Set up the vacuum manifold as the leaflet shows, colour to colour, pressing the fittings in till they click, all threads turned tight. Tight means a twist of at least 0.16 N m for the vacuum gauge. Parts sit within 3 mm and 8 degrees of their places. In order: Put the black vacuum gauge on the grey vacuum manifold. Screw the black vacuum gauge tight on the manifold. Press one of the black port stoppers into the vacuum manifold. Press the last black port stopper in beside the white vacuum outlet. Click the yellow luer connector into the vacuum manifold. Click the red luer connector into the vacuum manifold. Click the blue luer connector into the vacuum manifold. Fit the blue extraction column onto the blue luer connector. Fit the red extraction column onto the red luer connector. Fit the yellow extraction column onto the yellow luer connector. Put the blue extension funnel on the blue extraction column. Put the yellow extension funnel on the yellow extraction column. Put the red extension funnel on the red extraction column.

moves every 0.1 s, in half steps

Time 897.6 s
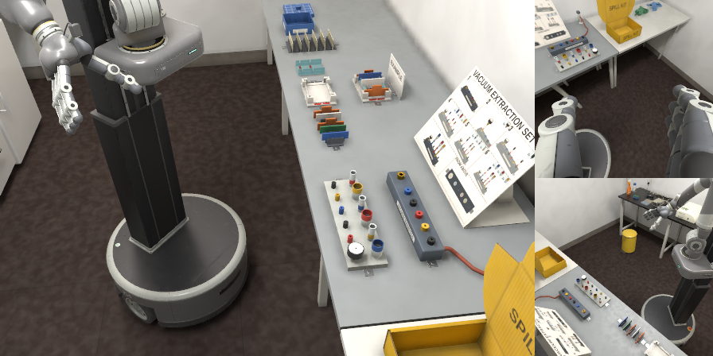C542 R405647479559567455443495418152t500408676i530590678m500590678r470590678e397537578

hold
Ri500503499r500503499
Ri500513494r500513494
Ri500521490r500521490
Ri500528482r500528482
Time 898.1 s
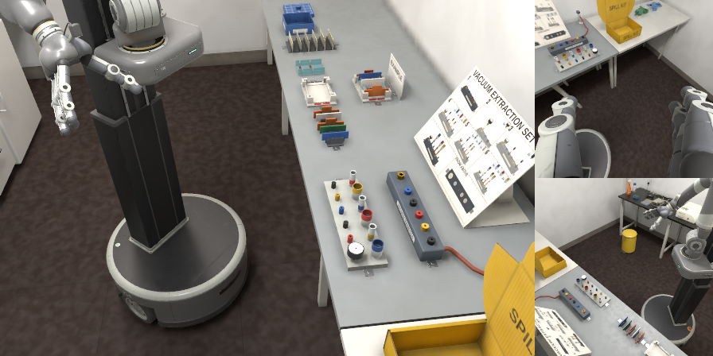C542 R405647479559567455443495418152t500408676i530606671m500590678r470606671e397537578

Ri500521485r500521485
Ri500512490r500512490
hold
Ri500508494r500508494
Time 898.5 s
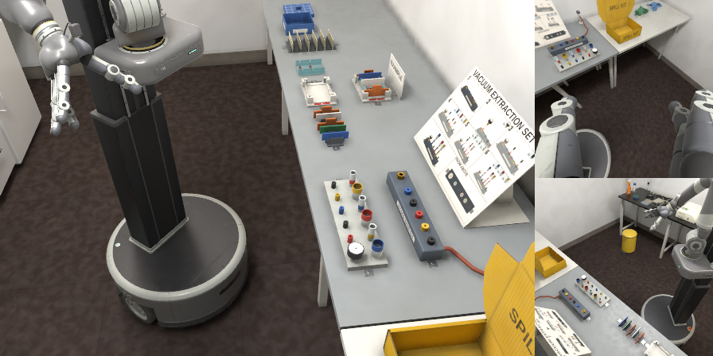C542 R405647479559567455443495418152t500407676i530618663m500590678r470618663e397537578

Rt500501500i500507494m500499500r500507494
R500498500t500509500m500491500
R500496500t500512500m500488500
Rt500511500m500489500
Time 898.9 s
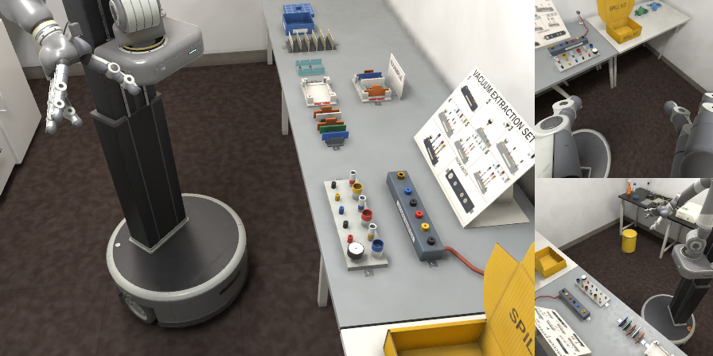C542 R405647479559567455443495418140t500416677i530624657m500580679r470624657e397537578

Rt500509499m500490499
Rt500508499m500489499
Rt500507500m500489500
Rt500507500m500488500
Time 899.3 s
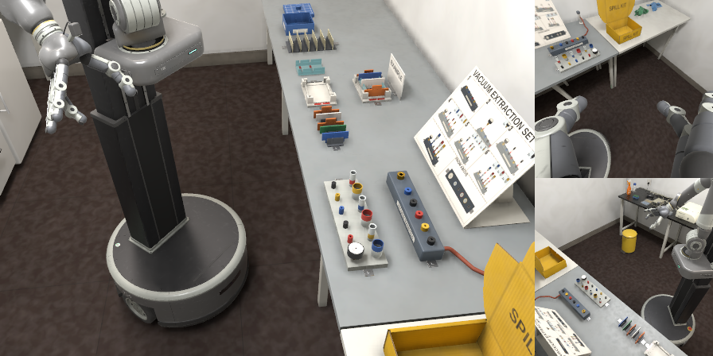C542 R405647479559567455443495418119t500425676i530624657m500568678r470624657e397537579

Rt500507500m500488500 B505500502
Rt500507500m500488500 B518500506
Rt500508500m500488500 B534500511
Rt500508500m500488500 B544501514
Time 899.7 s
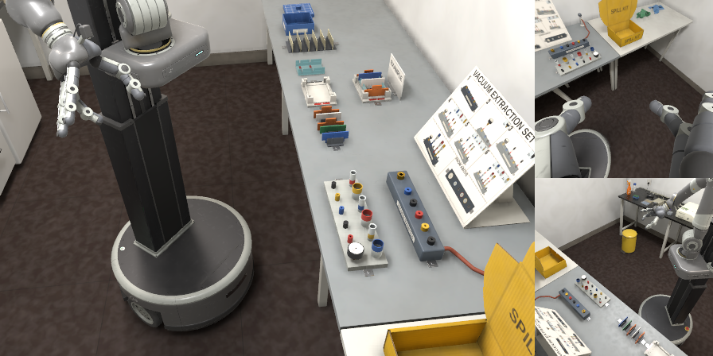C542 R415647474560567456445495417097t500433676i530624657m500553678r470624657e403537574

Rt500509500m500488500 B546501515
Rt500509500m500488500 B539500512
Rt500510500m500489500 B525500507
Rt500510500m500495500
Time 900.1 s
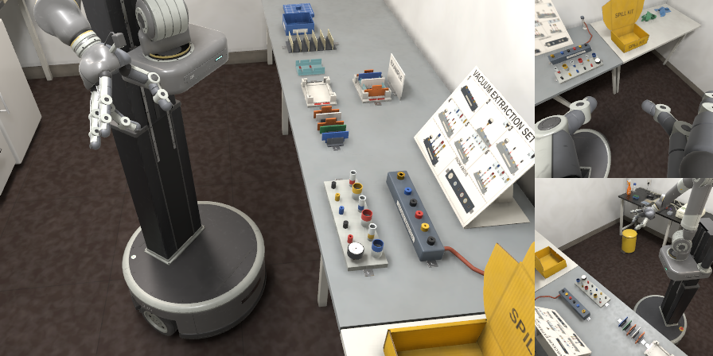C542 R432647466561567458447495415077t500441676i530624657m500541678r470624657e418537565

Rt500510500m500496500
Rt500510500
Rt500511500
Rt500503500m500498500
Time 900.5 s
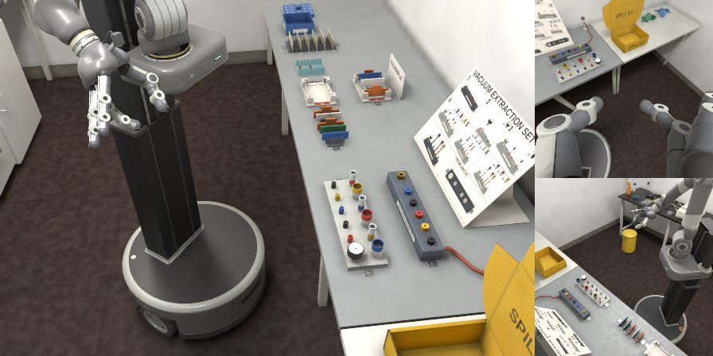C542 R431647466561567458447495415061t500454676i530624657m500538678r470624657e417537565

Rt500510498i500498501m500483496r500498501
Rt500505500i500500499m500499500r500500499
Rt500505500i500501499m500503501r500501499
Rm500509502
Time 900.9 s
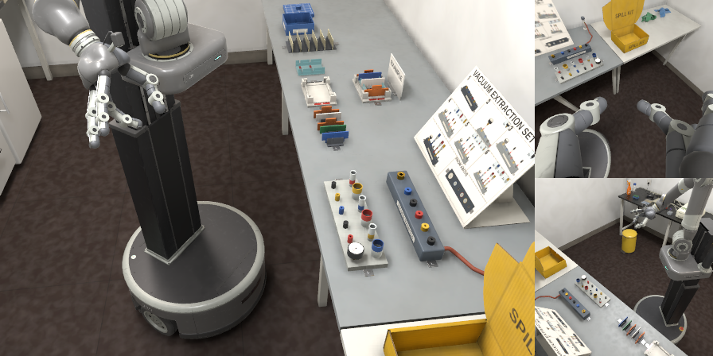C542 R431647466561567458447495415052t500459676i530624657m500535678r470624657e417537565

Rt500501500
R502498500
R512494498500496502500
R530496495500492506500
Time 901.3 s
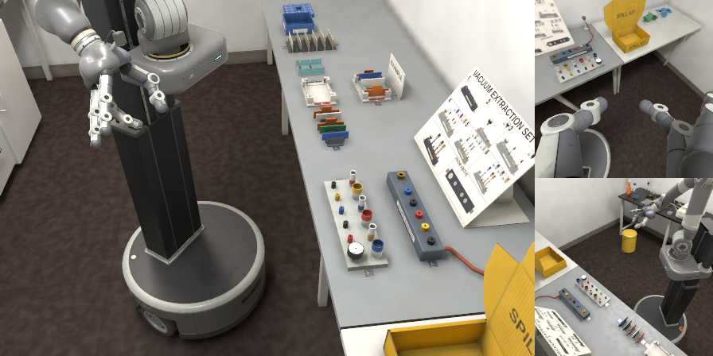C542 R433646466561568459449495414054t500460676i530625657m500538678r470625657e417537566

R554510490500486512500
R574524486502482516500
R589534483501478518500
R591540481499478518500
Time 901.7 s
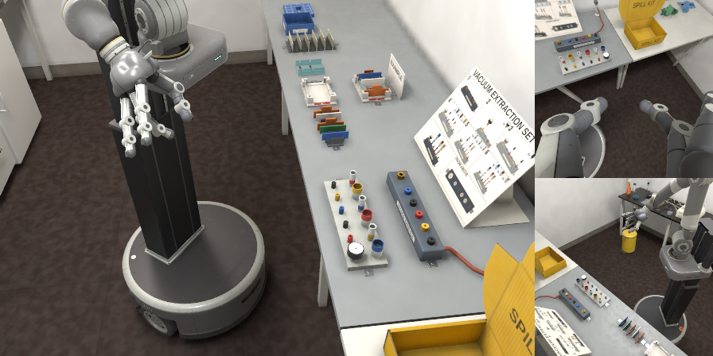C542 R447651463559574468461491408055t500460676i530625657m500538678r470625657e422537561

R589544483499478518500
R589546485499478518500
R589548485499478518500
R589548483499478518500
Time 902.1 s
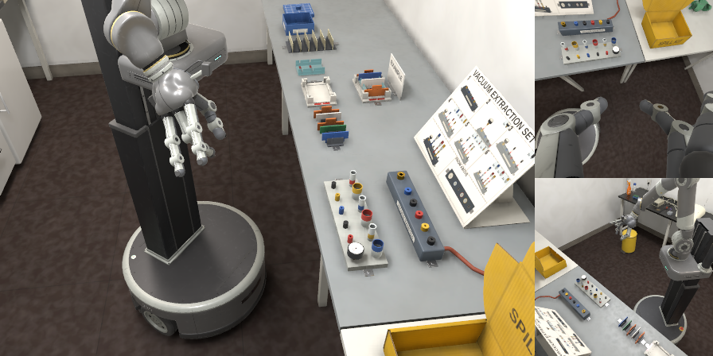C542 R469663459551583479482486403055t500460676i530625657m500538678r470625657e436539549

R589548483499478518500
R589550485499480518500
R587550485499480518500
R587550485500480516500
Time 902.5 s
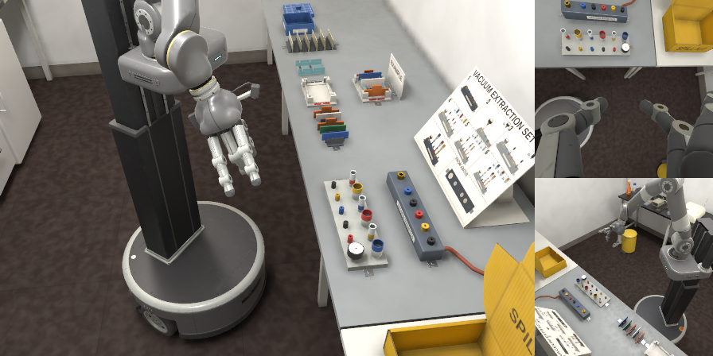C542 R489674456542590487500486401055t500460676i530625657m500538678r470625657e453545539

R587552485500478516500
R587554485499478518500e587548473
R585554485497480518500e587552479
R586554487498480516500e581556480
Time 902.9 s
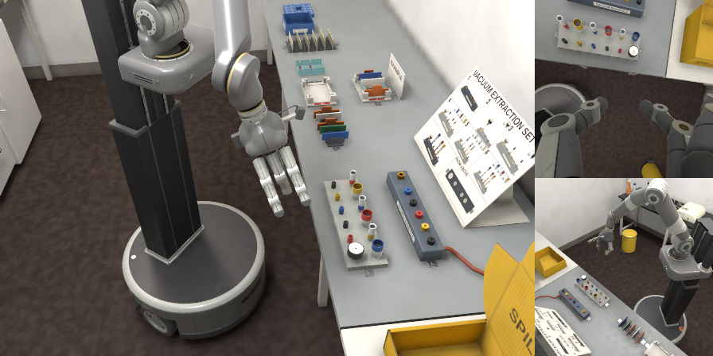C542 R505685453532594493516487402055t500460676i530625657m500538678r470625657e472556533

R585554485500480516500
R583556484500480516500
R582558486500480516500
R584558487500480516500
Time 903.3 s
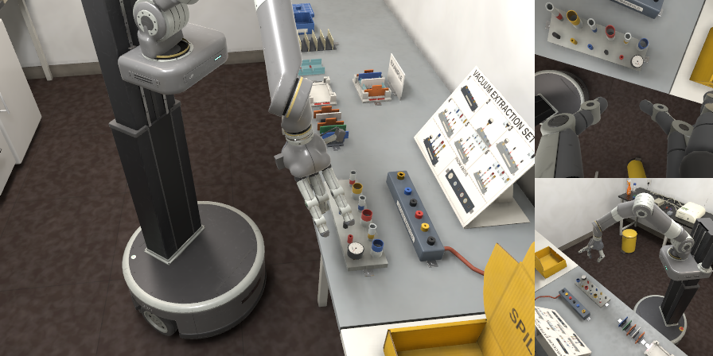C542 R526699450519598498535491407055t500460676i530625657m500538678r470625657e489571528

R582558486500480516500
R580562486498480514500
R578564486498480514500
R576564486500480514500
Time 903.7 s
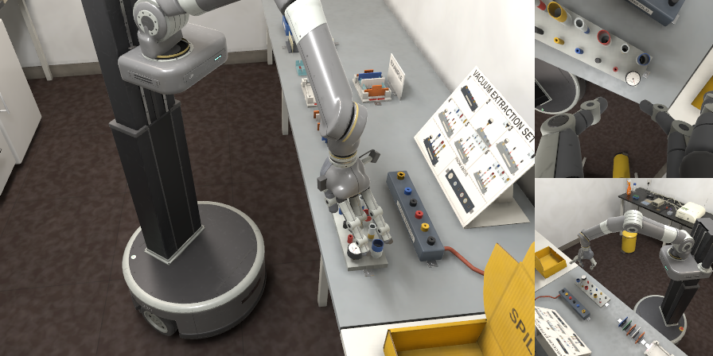C542 R544713447506600500550497414055t500460676i530625657m500538678r470625657e502591524

R568564488500484512500
R552560490498488508500
R532544493498492504500
R514526496498496502500e510536496
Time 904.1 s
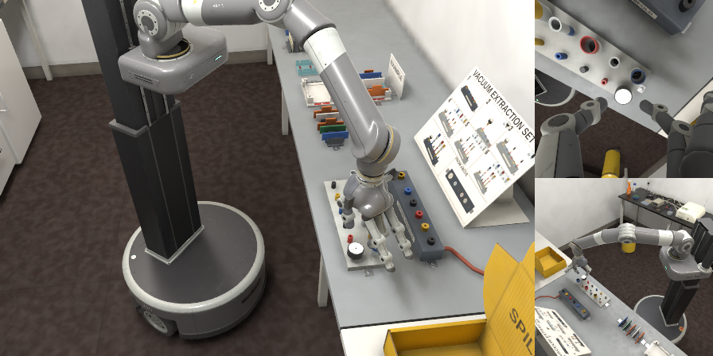C542 R554725445499600500557501418055t500460676i530625657m500538678r470625657e507610520

R504512498e506514502
R500502500500500498500e502502502
Re500498500
hold
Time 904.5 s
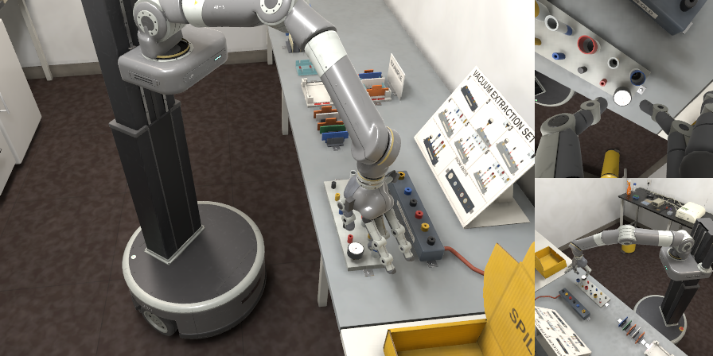C542 R554726445500600500558500418055t500460676i530625657m500538678r470625657e508612520

hold
R494512496
R486522494
R486522496
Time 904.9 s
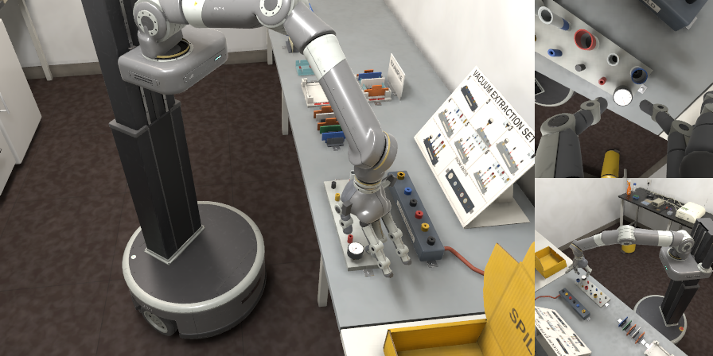C542 R552729444500600500558500418055t500460676i530625657m500538678r470625657e508613519

R494518498
R498526500
R500534500
R500534500
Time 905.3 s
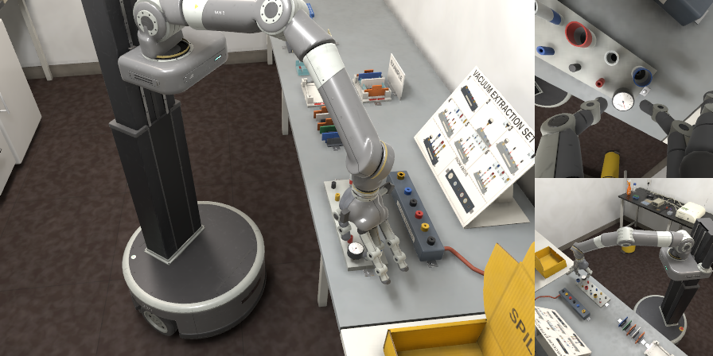C542 R552735444500600500558500418055t500460676i530625657m500538678r470625657e508617518

R500528500t500504500m500495500
R500520500t500512500m500488500
R500512500t500509500m500492500
Rt500505499i500498502m500493498r500498502
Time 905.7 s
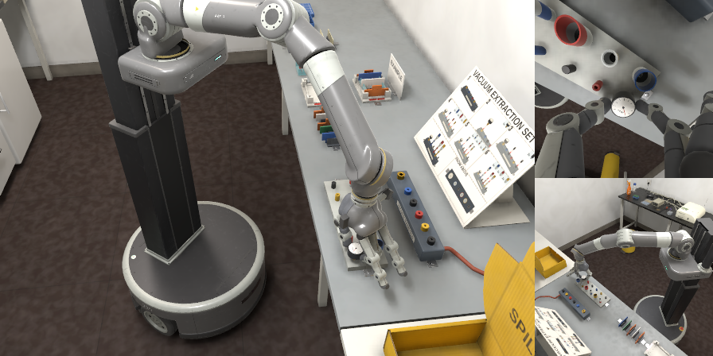C542 R552739444500600500558500418038t500468676i530625657m500529678r470625657e508620517

Rt500509498i500494505m500487496r500494505
Rt500514496i500493506m500479493r500493506
Rt500515496i500493506m500479494r500493506
R500500500i500492506m500479493r500492506
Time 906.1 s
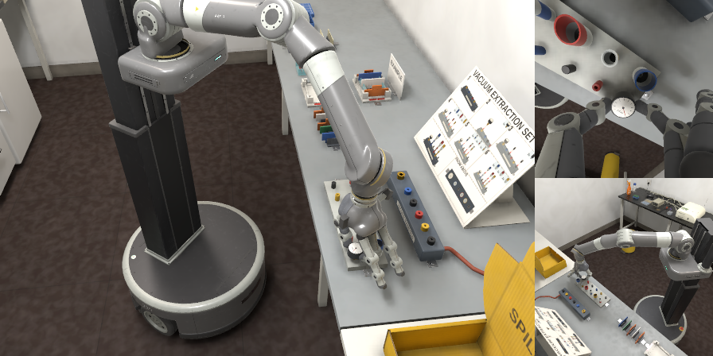C542 R552739444500600500558500418035t500469676i530618663m500527677r470618663e508620517

R500498500t500515495i500492506r500492506
R500488500t500514496i500492506r500492506
R500476500i500492505r500492505
R504456506i500492505r500492505
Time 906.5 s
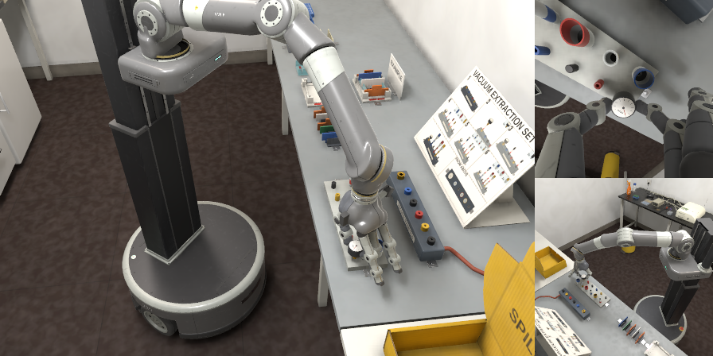C542 R552737444500600500557500418035t500469675i530610669m500527677r470610669e508618518

R510440514
R523430537i500494503r500494503
R536430559
R548440573i500495502r500495502
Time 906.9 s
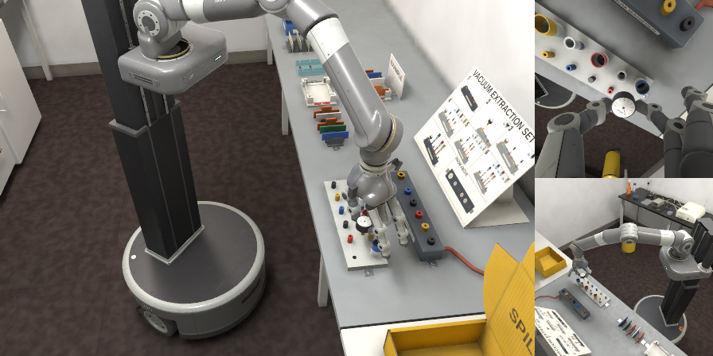C542 R558721454501600500557500418035t500469675i530601674m500527677r470601674e509607525

R552454580i500495502r500495502
R553464584e520478567
R555472588i500496502r500496502e518484567
R557478592
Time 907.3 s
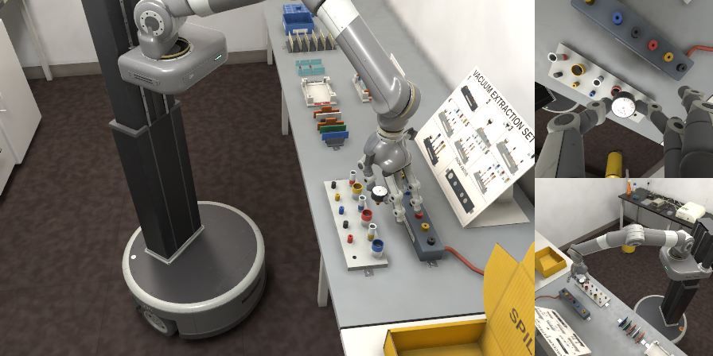C542 R570713473500600500557500418035t500469675i530596676m500527677r470596676e513600539

R557484590
R557488588
R557494590
R557500592
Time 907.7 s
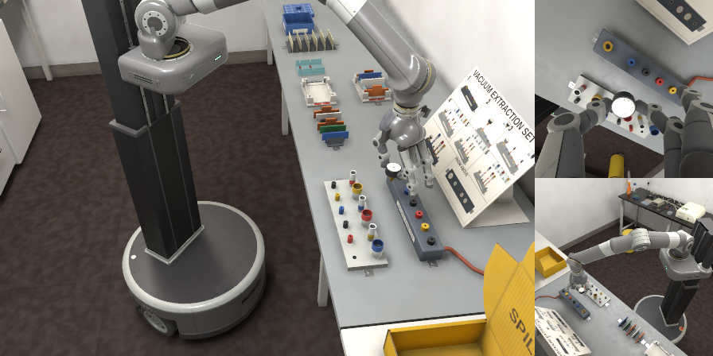C542 R583711493500600500557500418035t500469675i530595676m500527677r470595676e516600551

R557504590
R553512584e515526546
R548520575
R530524551
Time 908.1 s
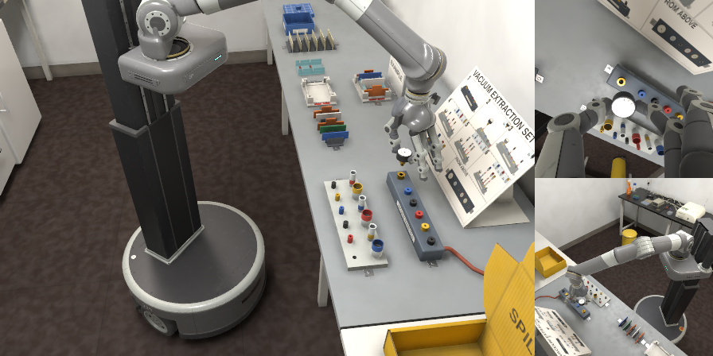C542 R594715511500600500558500418035t500469675i530595676m500527677r470595676e519605561

R513522522
R504514506
R502506502
hold
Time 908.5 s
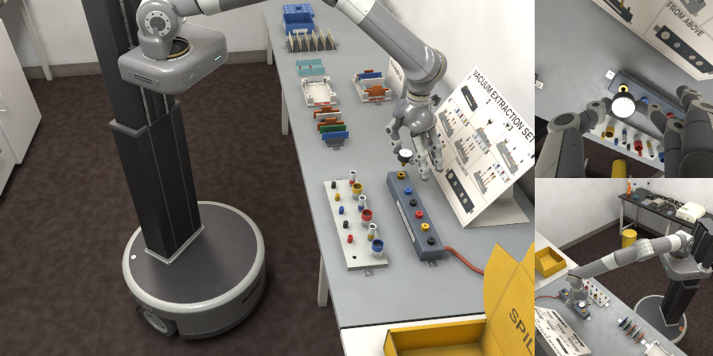C542 R595717513500600500557500418035t500469675i530595676m500527677r470595676e520608562

hold
hold
hold
hold
R500516500
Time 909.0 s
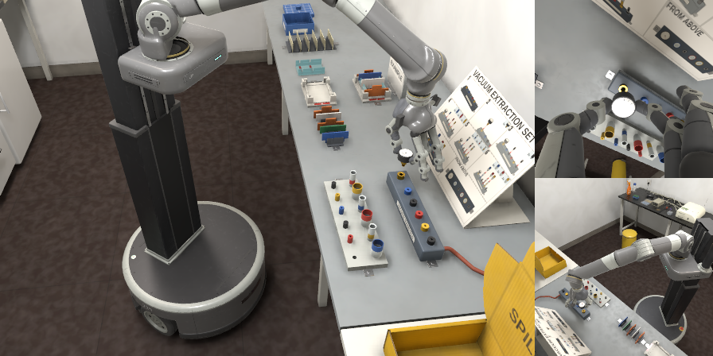C542 R595717513500600500557500418035t500469675i530595676m500527677r470595676e520608562

R498530500
R498534500
R500526500
R500520500
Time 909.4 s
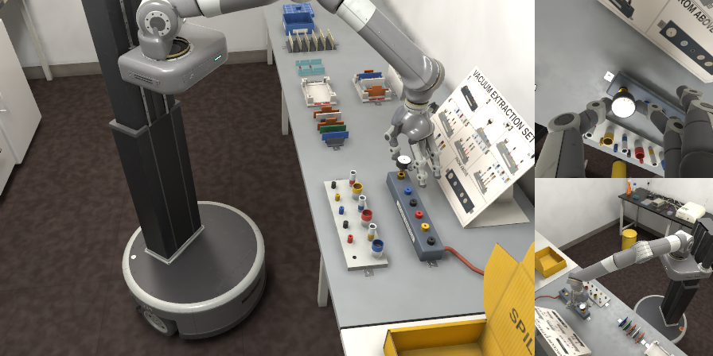C542 R595724513500600500557500418035t500469675i530595676m500527677r470595676e521611561

R500516500
R500514500
R500514500
R500512498
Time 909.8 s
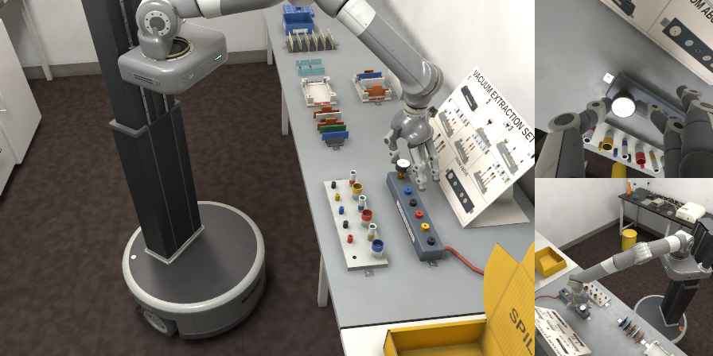C542 R595727513500600501557500418034t500469675i530595676m500527677r470595676e521614560

R500508496
hold
hold
R500506496498520500500
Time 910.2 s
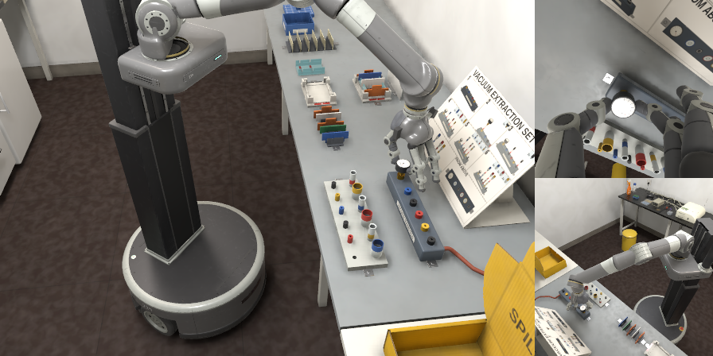C542 R595728513500600501556500417034t500469675i530595676m500527677r470595676e521614560

R498504496498542500500
R498502496498548500500
R500502496500552500500
R500502496500570500500
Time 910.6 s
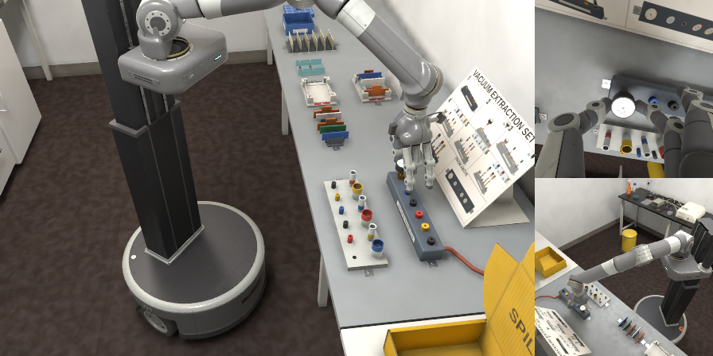C542 R595727513500600501520501402034t500469676i530595676m500527677r470595676e521615562

R500502496498590500500
R500502496498598500500e505524526
R500502496500598500500
R500502496500598500500
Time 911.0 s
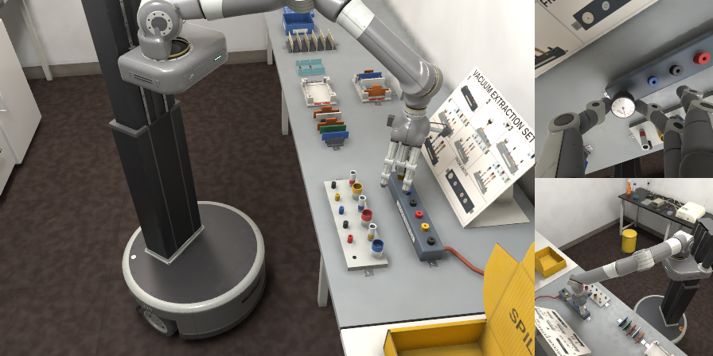C542 R595728513500600501449501414034t500469676i530595676m500527677r470595676e522619567

R500502496498600500500
R500502496498600500500
R500502496498598500500e505530518
R500502496500598500500
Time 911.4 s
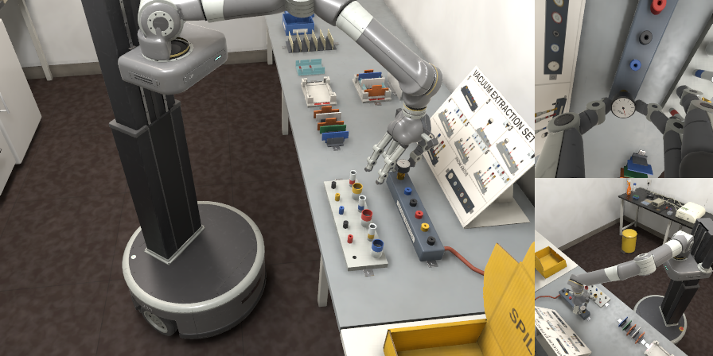C542 R595728513500600500404500472034t500469675i530595676m500527677r470595676e523624571

R500502496500598500500
R500502494500598502500
R500502494500592502500
R500502494498558500500
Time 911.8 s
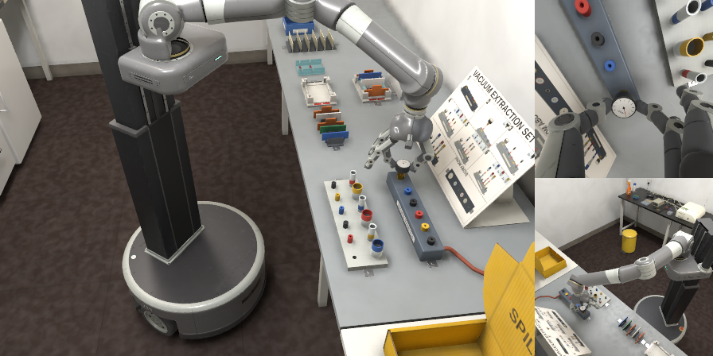C542 R595728513500600500408500539034t500470675i530595676m500528677r470595676e523629574

R498502494498520500500
hold
hold
R498502498t500507498m500489497
R498502500500498500500t500499500m500499500
